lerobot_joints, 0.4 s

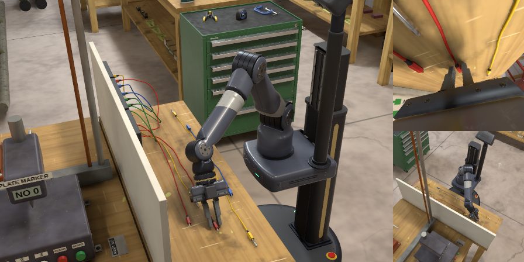R joints -35 43 72 38 50 -75, 489 426 16, 1 58 -82, -100 2 1, 18. Torso joints 426. Base. Camera 890 1478 1051, -27 -80 -53, -94 33 -3
{"j1.pos": -34.7, "j2.pos": 43.2, "j3.pos": 71.5, "j4.pos": 37.9, "j5.pos": 49.8, "j6.pos": -75.0, "grip.pos": 17, "t1.pos": 425.8, "forward.pos": 0.0, "left.pos": 0.0, "turn_left.pos": 0.0}

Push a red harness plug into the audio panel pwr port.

{"j1.pos": -34.8, "j2.pos": 43.3, "j3.pos": 71.8, "j4.pos": 38.1, "j5.pos": 49.4, "j6.pos": -75.1, "grip.pos": 12, "t1.pos": 425.5, "forward.pos": 0.0, "left.pos": 0.0, "turn_left.pos": 0.0}
